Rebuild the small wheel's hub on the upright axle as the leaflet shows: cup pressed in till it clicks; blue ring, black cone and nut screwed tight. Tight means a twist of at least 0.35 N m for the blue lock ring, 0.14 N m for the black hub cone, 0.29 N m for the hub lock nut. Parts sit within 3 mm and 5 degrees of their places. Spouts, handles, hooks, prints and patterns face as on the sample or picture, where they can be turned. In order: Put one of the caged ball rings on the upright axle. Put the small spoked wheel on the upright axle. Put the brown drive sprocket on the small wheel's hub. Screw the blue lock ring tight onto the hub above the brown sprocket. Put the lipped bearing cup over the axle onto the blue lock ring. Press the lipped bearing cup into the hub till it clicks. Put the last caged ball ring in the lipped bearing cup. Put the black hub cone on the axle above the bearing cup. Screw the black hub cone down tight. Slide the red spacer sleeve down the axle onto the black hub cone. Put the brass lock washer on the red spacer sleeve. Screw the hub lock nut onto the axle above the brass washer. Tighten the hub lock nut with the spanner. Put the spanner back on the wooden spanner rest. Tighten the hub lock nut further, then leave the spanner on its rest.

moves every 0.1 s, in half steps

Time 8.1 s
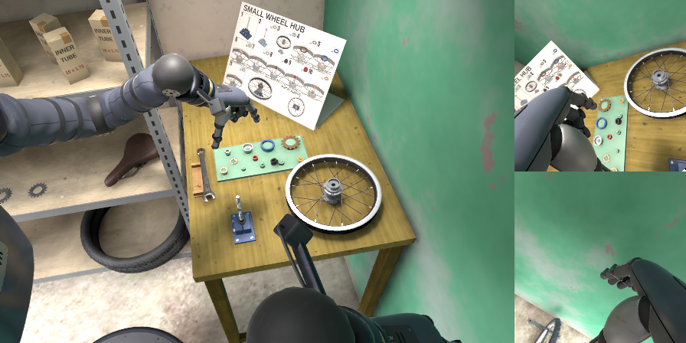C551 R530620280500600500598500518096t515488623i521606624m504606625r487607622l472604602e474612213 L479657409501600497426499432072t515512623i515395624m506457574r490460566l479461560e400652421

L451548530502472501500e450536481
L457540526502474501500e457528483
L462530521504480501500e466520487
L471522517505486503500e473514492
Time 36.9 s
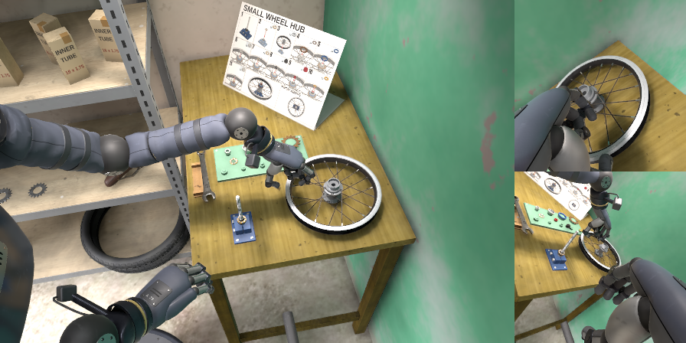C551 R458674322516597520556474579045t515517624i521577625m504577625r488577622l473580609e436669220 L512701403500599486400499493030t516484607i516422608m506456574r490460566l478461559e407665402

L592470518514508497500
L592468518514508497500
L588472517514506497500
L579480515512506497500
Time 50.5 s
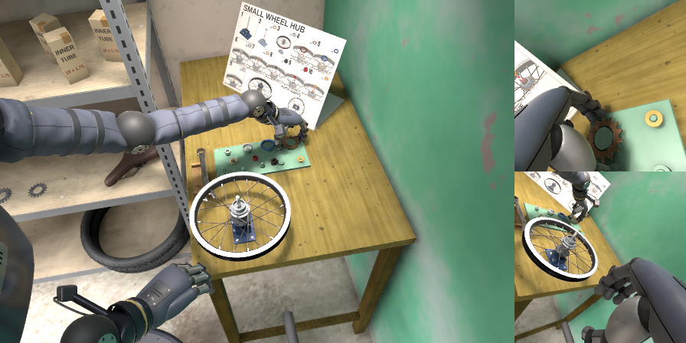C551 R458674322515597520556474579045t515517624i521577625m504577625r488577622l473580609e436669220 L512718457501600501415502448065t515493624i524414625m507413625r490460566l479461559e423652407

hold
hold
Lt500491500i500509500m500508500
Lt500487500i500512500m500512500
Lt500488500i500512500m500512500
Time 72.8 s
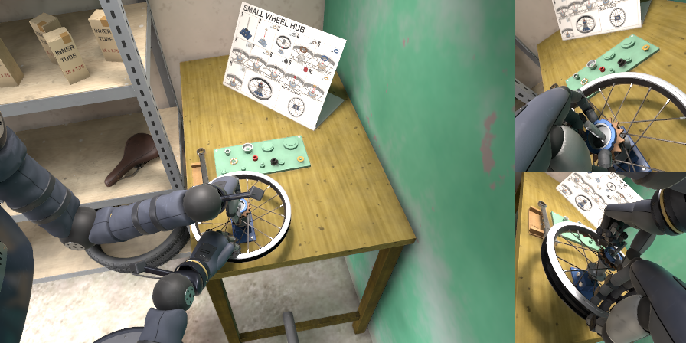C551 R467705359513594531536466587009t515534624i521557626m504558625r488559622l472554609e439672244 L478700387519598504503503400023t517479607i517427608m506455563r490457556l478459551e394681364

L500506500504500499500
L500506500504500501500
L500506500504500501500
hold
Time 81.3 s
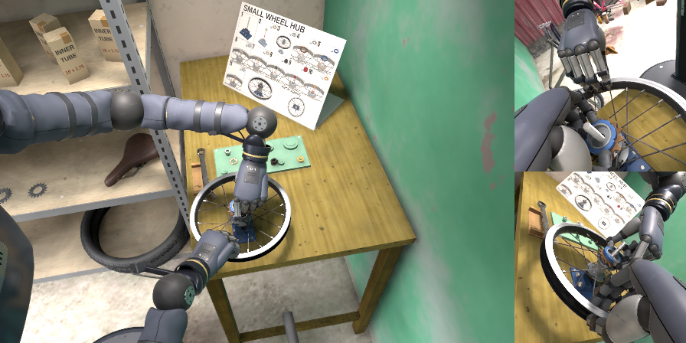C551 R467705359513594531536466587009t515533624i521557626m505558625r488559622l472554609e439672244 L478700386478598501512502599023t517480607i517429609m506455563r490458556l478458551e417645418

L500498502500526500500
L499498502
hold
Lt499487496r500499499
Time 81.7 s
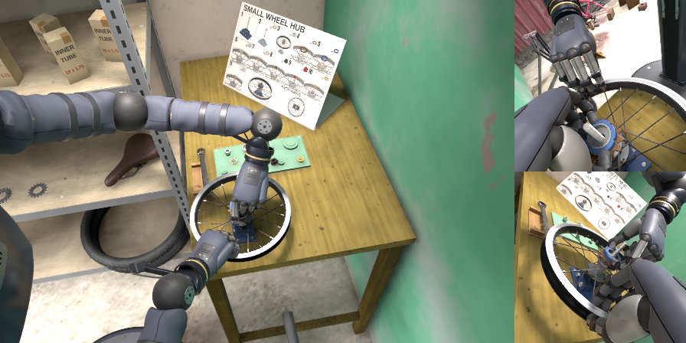C551 R467705359513594531536466587009t515533624i521557626m505558625r488559622l472554609e439672244 L478700386478598502518502598023t517480607i517429609m506455563r490458556l478458551e420645416

L500498502t500494498i502509496r500499500
L500496502499498502500t501500500i500501500r500501500
L500494502498490500500t500502500i500499500r500501500
L500492502500478500500t500503500i500498500
L500492502500452500500t499504500i500498499
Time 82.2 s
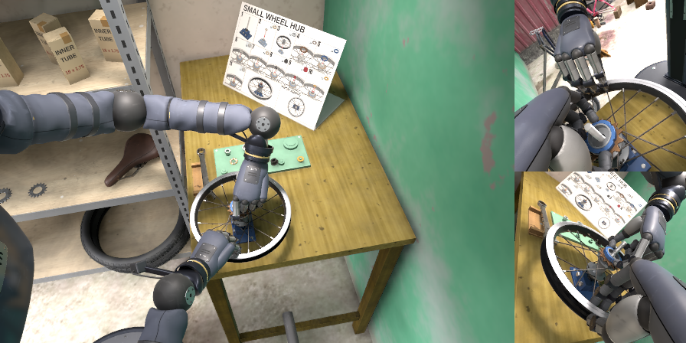C551 R467705359513594531536466587009t515533624i521557626m505558625r488559622l472554609e439672244 L478699387477597500510502599026t517481607i516425610m506455563r490458556l478458551e418645418

L500496502500418500500t499504501i499495498m500501503r500501502l500501502e419504541
L499500504500394500500t499502500m500502507r500501506l500501503
L497500503498388500500i500498499m500502508r500501505l501502506
Rt502521492i499488496 L498500500498394499500m500500506l500501504
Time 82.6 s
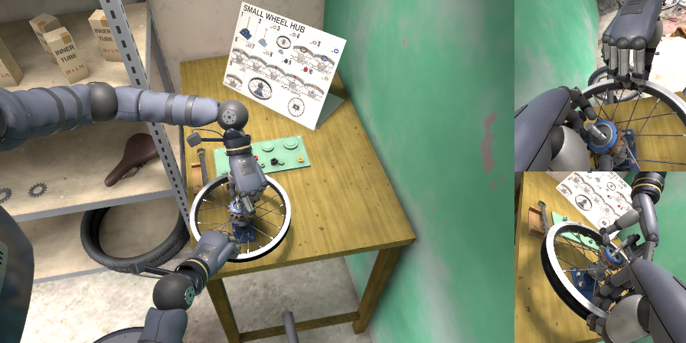C551 R467705359513594531536466587009t515533624i521557626m505558625r488559622l472554609e440673244 L478699387482597486442501582031t516485607i516421608m506457569r490460561l478460554e398645427

L500500500500404498500m500500504r500500502l500500502
L500498498500412498500m500500503r500500502l500500502e428498508
L498498499500416500500m500500502r500500502e438520490
L498500499500418500500r500500502
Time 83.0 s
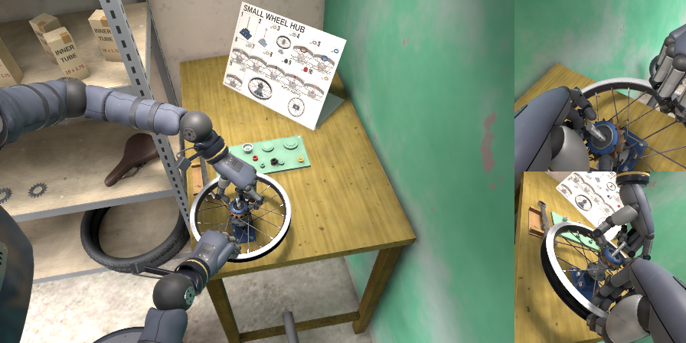C551 R467705359513594531536466587009t515533624i521557626m505558625r488559622l472554609e439672244 L478699387495597478404501527030t516485607i516422608m506457574r490460563l478460558e382645429

L500502498500418500500r500500502l501500501e461550464
L500502498500410500500r500500502l501500501
L498502500500400500500
L499500502500394500500r500500501l500501501
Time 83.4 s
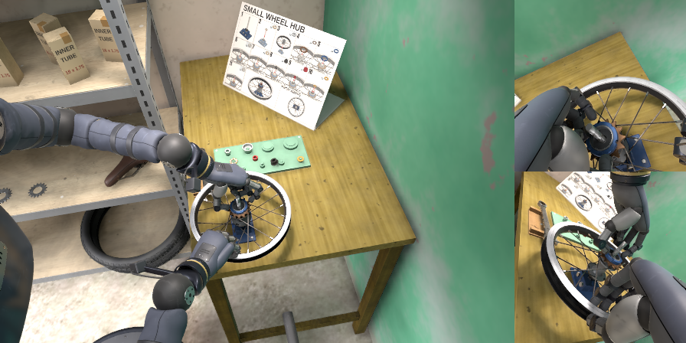C551 R467705359513594531536466587009t515533624i521557626m505558625r488559622l472554609e439672244 L478699387511597480408502460030t516485607i516422608m506457574r490460565l479460559e375659416

L498500500500390502500
L500502498502388501500
L499504494502392501500e574560374
L499508494500404502500
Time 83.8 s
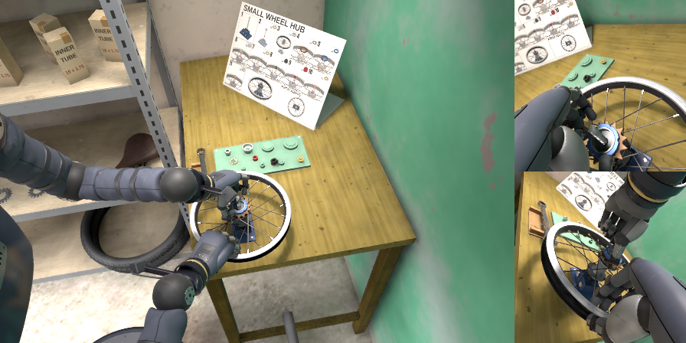C551 R467705359513594531536466587009t515534624i521557626m505558625r488559622l472554609e439672244 L478699388523597494467502406030t516485607i516422608m506457574r490460566l478461560e385677389

L501510494500424502500
L501506494501456504500
hold
hold
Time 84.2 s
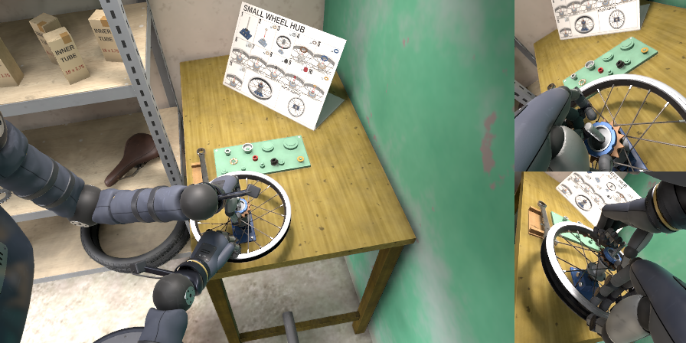C551 R467705359513594531536466587009t515533624i521557626m505558625r488559622l472554609e440673244 L478700387523597503503502400030t516484607i516422608m506457574r490460566l478461560e393679377

hold
L500500500t501496500i501505500
L500500500500504500500t501495500
L500500500500514500500t500497500i500505500
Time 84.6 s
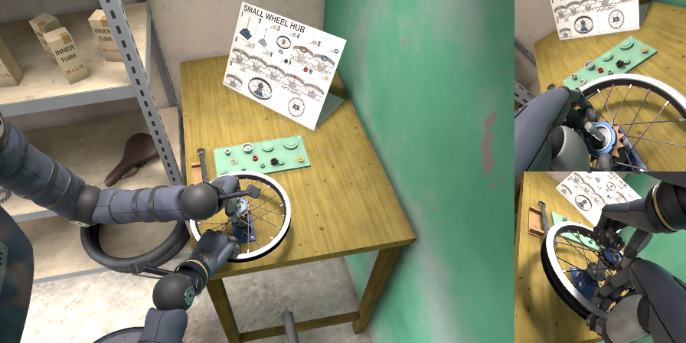C551 R467705359513594531536466587009t515533624i521557626m505558625r488559622l472554609e439673244 L478700387522597503502502400027t516483607i517425608m506457574r490460566l478461560e393679378

L500500502500528500500t500501500i500505500e477494534
L501502504498562500500i501505500
L501502504498594500500i501505500e430468605
L500500502500610500500t499494499i500503499
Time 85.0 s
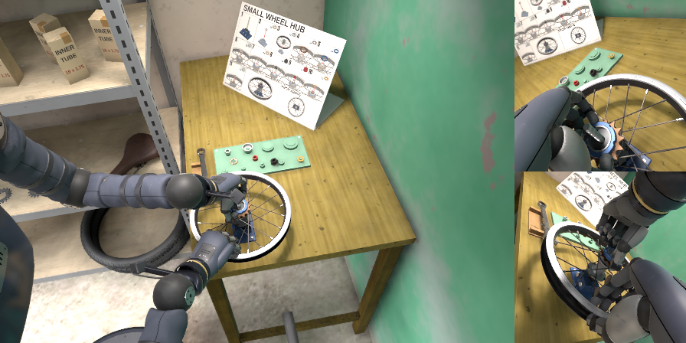C551 R467705359513594531536466587009t515534624i521557626m505558625r488559622l472554609e440672244 L479700387521598493459502409026t517484607i517430608m506457574r490460566l478461560e384676392

L500500500500612500500t500488497i501507497m500500497r500500497l501499498
L502500500498612499500t500482495i502513494e461406632
L502500500498610499500t500483495i502515493m500500497r500500497l501500497
L500498502498600500500t501483495i503516493m500500497r500500497l500500498
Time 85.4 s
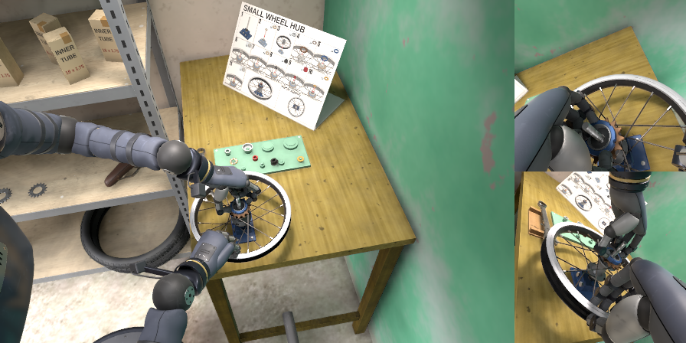C551 R467705359513594531536466587009t515533624i521557626m505558625r488559622l472554609e440673244 L478700386508598480405502470022t517481607i517430608m506457571r490460563l479461557e376657419

L500498502498588500500m500500497r500500497l500500498
L502498500498584499500m500500497r500500497l501500498
L502498500498582499500t500484495m500500497r500500497l501499498e552434539
L502498501498582499500
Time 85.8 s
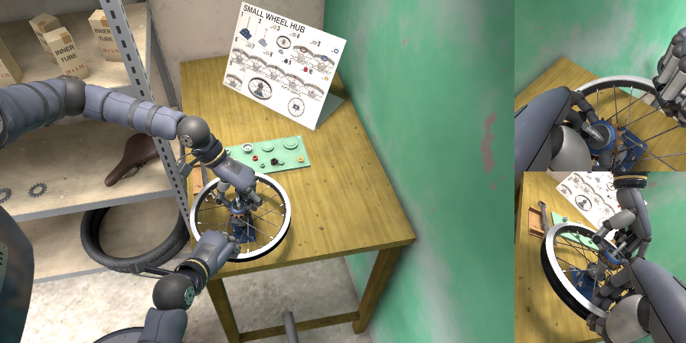C551 R467705359513594531536466587009t515533624i521557626m505558625r488559622l472554609e439673244 L478700386493598479406501533022t517480607i517429608m506456567r490460560l479460554e385641431

L503498503498586499500m500500497r500499497l500500498
L502498500498592499500
L502498500498598499500m500499498l500499498
L502498500498606500500
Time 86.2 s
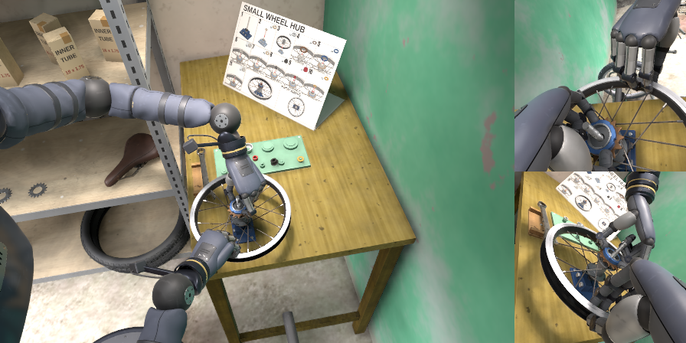C551 R467705359513594531535466587009t515533624i521557626m505558625r488559622l472554609e439672244 L478700386482597487448502585022t518480607i517429608m506456564r490459557l479460552e400643427

L501498498498606500500m500499498r499499499l500499499
L501498498498594499500
L500498500498570499500
L500498500498536500500r500498499l500499499
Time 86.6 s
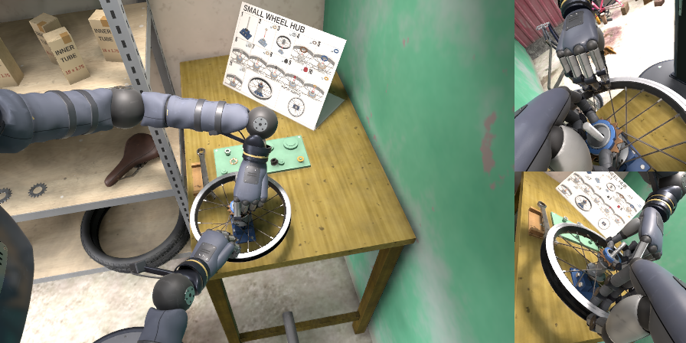C551 R467705359513594531536466587009t515534624i521557626m505558625r488559622l472554609e440672244 L478700387478598501513502599023t518479607i517429609m506455562r490458556l478459551e419644418

hold
L500498502
L500498502500502500500
hold
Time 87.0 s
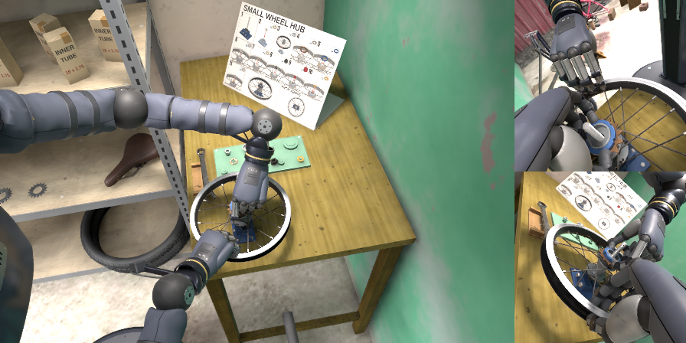C551 R467705359513594531536466587009t515534624i521557626m505558625r488559622l472554609e440672244 L478700387478597502518502598023t518479607i517428609m506455562r490457555l478458550e420643417

L500498502498500500500
Lt500491497i502511495e501492504
L500496502t500498500i500502500
L502494501500494500500t500501500i500499500
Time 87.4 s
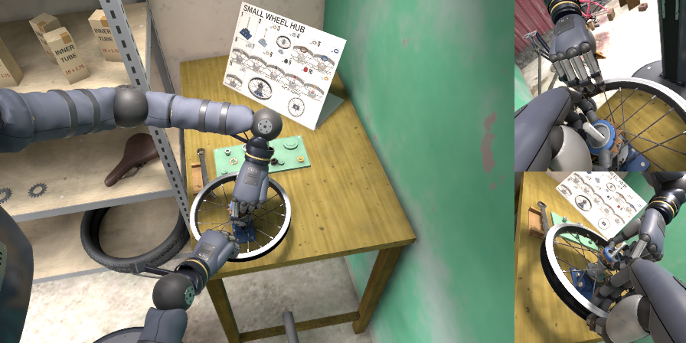C551 R467705359513594531536466587009t515533624i521557626m505558625r488559622l472554609e439672244 L478700387478597502518502598023t517479607i517427609m506455562r490457555l478458550e420642418

L502492501500482500500t499503500i500498500
L500492502498462500500t498504500i500498499
L499496502498428500500t499505502i499495499m500501502r500501501l500501501
L499500502500400500500t500502500m500501506r500501502l501503503
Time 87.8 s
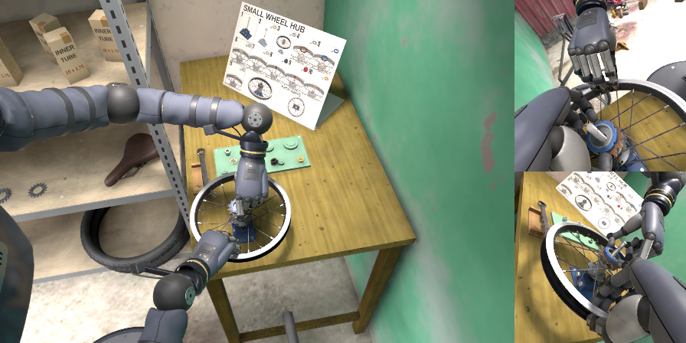C551 R467705359513594531536466587009t515533624i521557626m505558625r488559622l472554609e439672244 L478699387478597495486502599029t516484607i516424609m506455563r490457556l478458551e412643422

L499500502500390500500i500498499m500501508r500501505l500501504
L499498502500394498500m500501507r500501504l501502504e397478544
L498500500500404498500i500501499m500500505r500502506l501501505
L500500500500414500500m500500504r500501505
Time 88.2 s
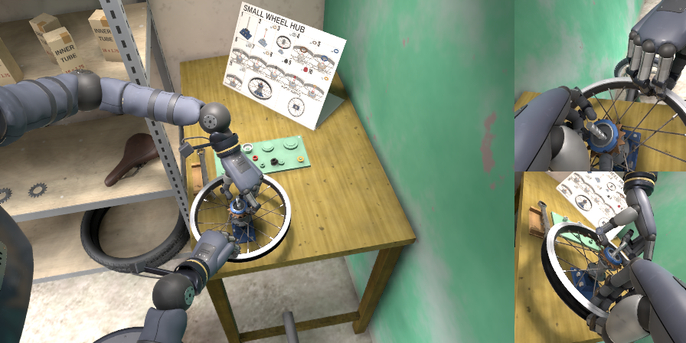C551 R467705359513594531536466587009t515533624i521557626m505558625r488559622l472554609e439672244 L478699387488598482420501560030t517484607i516422608m506457572r490459561l479461556e391639431

L500500498498420500500r500501505l500500503e443506503
L499500496498422499500r500500502e441550475
L498500499500420498500r500500501l500500501e445572455
L496502501500412500500
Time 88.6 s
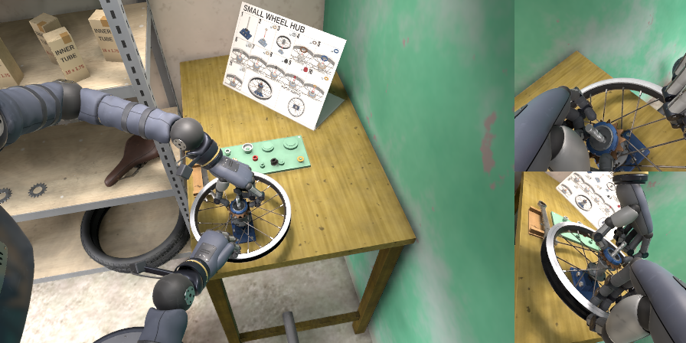C551 R467705359513594531536466587009t515533624i521557626m505558625r488559622l472554609e440673244 L478699386501597477400502505030t516484607i516422608m506457574r490460566l478461559e379647427

L498502500500404502500
L500500500502396501500
L500502500502390501500
L498502500500388500500
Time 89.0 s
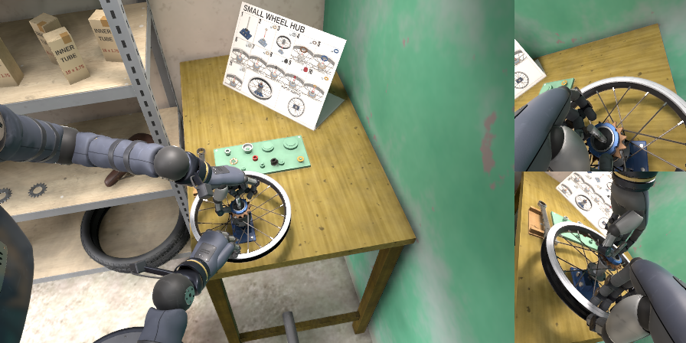C551 R467705359513594531536466587009t515533624i521557626m505558625r488559622l472554609e440673244 L479699387517597484425502434030t516484607i516422608m506457574r490460566l479461559e377667407

L497504497500388502500
L499506494501398504500
L500508492501412504500
Ri500487495r500497499 L499508494500440502500
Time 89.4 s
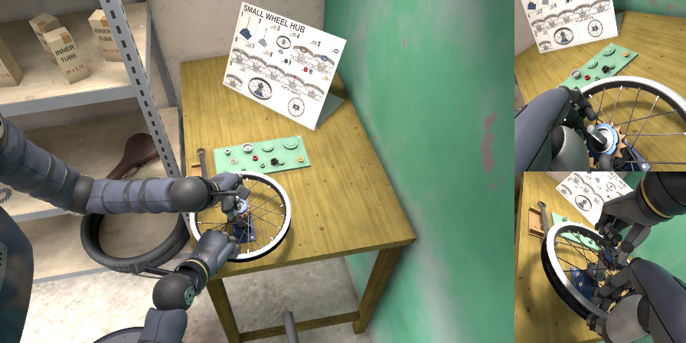C551 R467705359513594531536466587009t515534624i521557626m505558625r488559622l472554609e440673244 L478699388524597500491502400030t516484607i516422608m506457574r490460566l479461559e390679382

L499506496500474502500
hold
hold
L500502498500500502500t499500500
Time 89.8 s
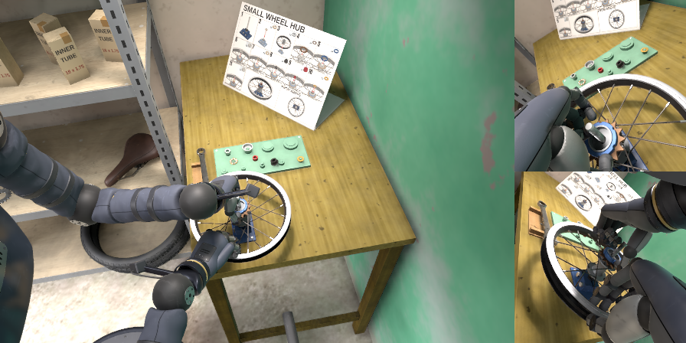C551 R467705359513594531536466587009t516533624i522557626m505558625r487559622l472554609e439673244 L478700387523597502503502400030t516484607i516422608m506457574r490460566l479461559e393679378

hold
L502500500i501505500
hold
L500500500500504500500t501500500i501505500e498496511
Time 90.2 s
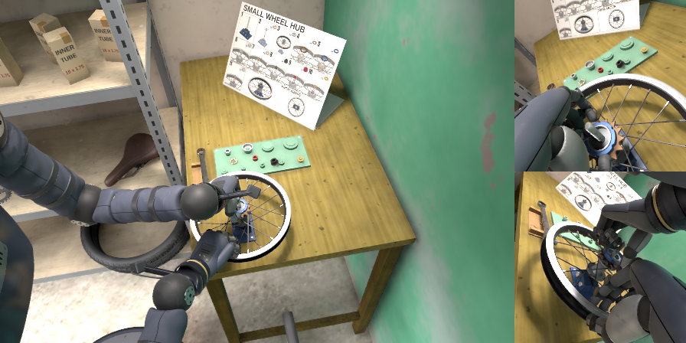C551 R467705359513594531536466587009t516533624i522557626m505558625r487559622l472554609e439673244 L478700387522597503503502400028t515484607i517426608m506457574r490460566l479461559e393679378

L500500500500514500500i500505500
L500500502500532500500i500505500
L500500502500566500500i501505500
L500500502498596500500t500495500i501503499m500500499e430466606
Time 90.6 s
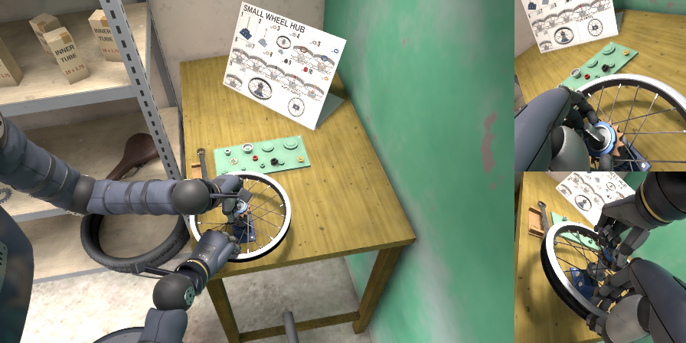C551 R467705359513594531536466587009t516533624i522557626m505558625r487559622l472554609e439672244 L478700387522597497475502403026t517484607i517430608m506457574r490460566l479461559e387678386

L500500502498608500500t500489498i501508496m500500497r500500497l500499498
L502500500500612498500t500483496i502513494l501500497
L504500499500612498500i503514494m500500497r500500497l501499497e466404629
L502500500498608500500t500484495i503516493m500500497r500500497l501499498
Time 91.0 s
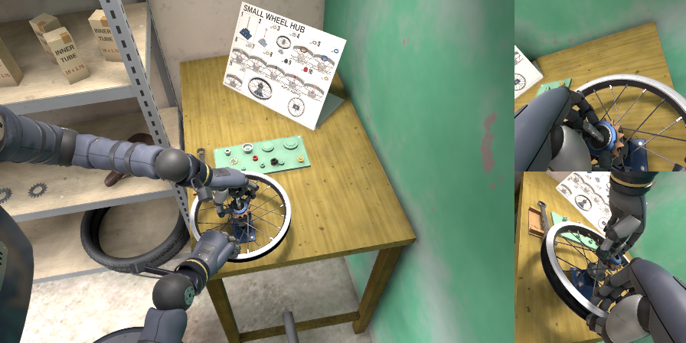C551 R467705359513594531536466587009t516533624i522557626m505558625r487559622l472554609e439673244 L479700387512598482412502453023t517481607i517430608m506457571r490460563l479461556e376662414

L502500500498596500500i503517493m500500497r500500497l501500498
L502500500498584499500m500500497r500500497l500500498
L500500500498578499500m500500497r500500497l500500498
L500500502498576500500
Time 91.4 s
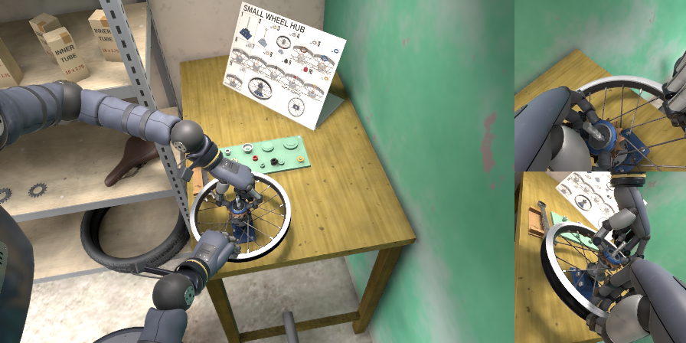C551 R467705359513594531536466587009t516533624i522557626m505558625r487559622l472554609e439673244 L478700386498597478402502519022t516480607i518429608m506457567r490460559l479460554e381644429

L502500501500576500500m500500497r500499498l500499498
L502500500500582500500
L502500500500594500500
L502500500498604500500m500499498r499499499l500499499
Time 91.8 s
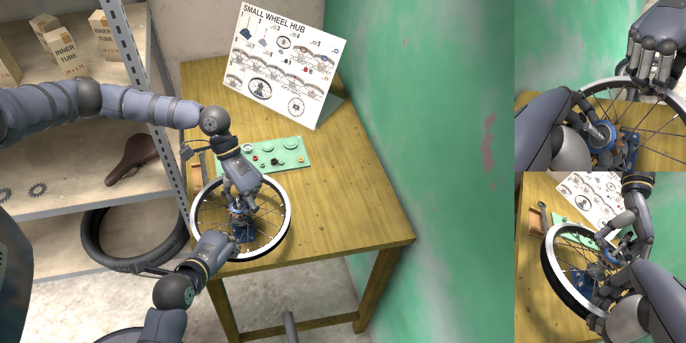C551 R467705359513594531536466587009t516533624i522557626m505558625r487559622l472554609e439673244 L478700387485598484432501573022t517480607i518429609m506457564r490459557l479459552e394644428

L501500498498608500500
L500500498498606500500
L500500498500594500500t500486496m500499500r500499499e594486462
L500498498500570500500
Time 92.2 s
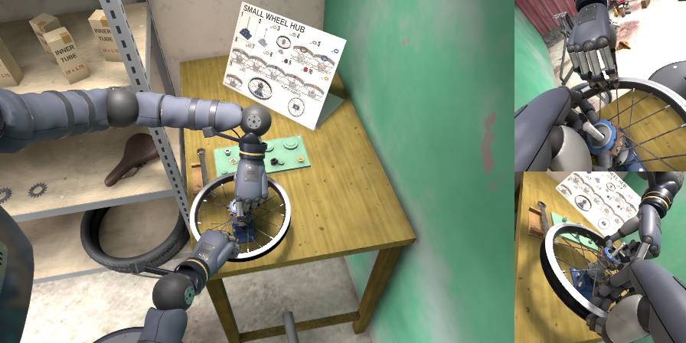C551 R467705359513594531536466587009t516533624i522557626m505558625r487559622l472554609e439672244 L478700387478597499502502600023t517480607i517429609m506455563r490458556l478458551e416644419

L500498500498536500500
hold
hold
hold
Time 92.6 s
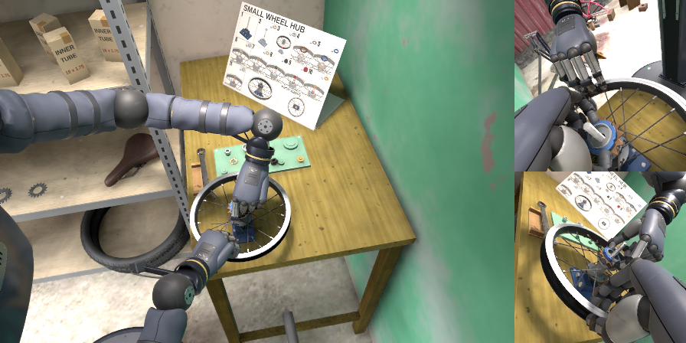C551 R467705359513594531536466587009t516533624i522557626m505558625r487559622l472554609e439672244 L478700387478597502518502598023t517480607i517429609m506455563r490458556l478458551e420643417

Lt500491498i501512495
Rt502521492i498486495m499496499 L500498502500496500500t500499500i500502500
L500494502500486500500t500501500i500499500
L500492502498470500500t500503500i501498500
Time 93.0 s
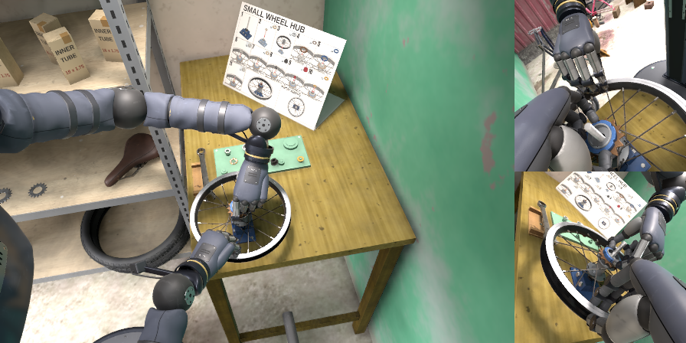C551 R467705359513594531536466587009t515533624i521557626m504558625r487559622l472554609e439672244 L478700387477597501511502599025t517480607i517426610m506455563r490458556l478458551e419643418

L500494502498438500500t498504500i500498499
L499498504500406500500t499505502i499494499m500501502r500501501l500501501
L499500504500390500500t500502500i499495499m500501505r500503503l500500503e388494550
L499498502500390498500i499498499m500502507r500501506l500501504
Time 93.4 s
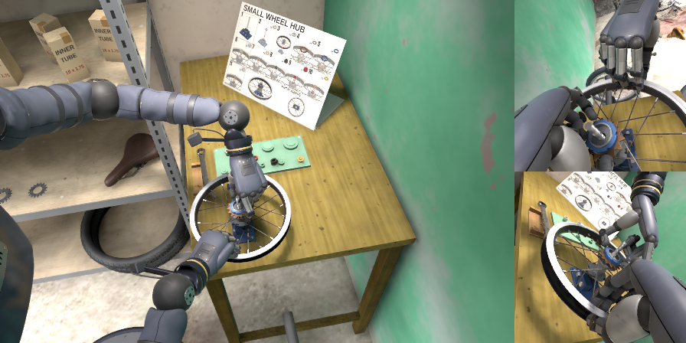C551 R466705359513594531536466587009t515533624i521557626m504558625r487559622l472554609e439672244 L478699387482597486444501583031t516485608i516421608m506456566r490460558l478459553e402644426

L500498502500400498500t500499499m500501507r500501505
L500500500500408498500m500500506l501502504
L500500498498414499500r500500502e433510501
L497498497498416499500r500500502l501501503e434554470
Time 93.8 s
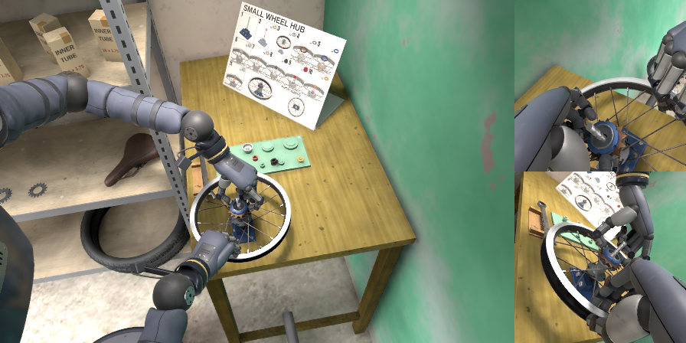C551 R467705359513594531536466587009t515533624i521557626m504558625r487559622l472554609e439673244 L478699387495597478404502529030t516484607i516422608m506457573r490460563l479461558e385641431

L498500499500414500500m500500501r500500502l500500502e444570453
Rm501495498 L498500500500410502500r500500502
L500500500500402500500r500500502l500500501e475590418
L500502500502396500500
